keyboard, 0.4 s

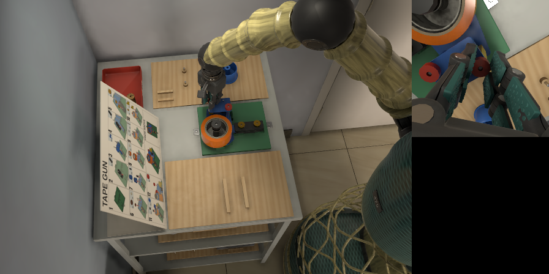R 7 1176 763, -2 100 -1, -73 -1 69, 21. Base. Camera 1286, -1 89 46, 100 1 0

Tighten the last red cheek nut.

> e7 z12
